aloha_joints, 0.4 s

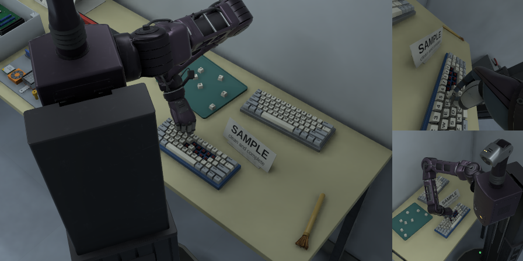R joints 68 59 -128 116 -99 69 48, 194 -272 70, 1 1 -100, -98 -19 -1, 3, tips 12 28 105, 13 50 106, 5 37 57, -8 34 51, -18 34 46. Torso joints 809. Base. Camera -781 -10 1260, 62 -18 -76, -31 -95 -2
[1.181, 1.032, -2.227, 2.017, -1.722, 1.207, 0.830, 0.04, 0.012, 0.028, 0.105, 0.013, 0.050, 0.106, 0.005, 0.037, 0.057, -0.008, 0.034, 0.051, -0.018, 0.034, 0.046, 0.809, 0.000, 0.000, 0.000]

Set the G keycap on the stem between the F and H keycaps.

[1.136, 0.898, -2.321, 2.100, -1.947, 1.269, 0.861, 0.00, 0.013, 0.032, 0.104, 0.014, 0.046, 0.105, 0.006, 0.037, 0.056, -0.008, 0.035, 0.049, -0.018, 0.035, 0.045, 0.809, 0.000, 0.000, 0.000]
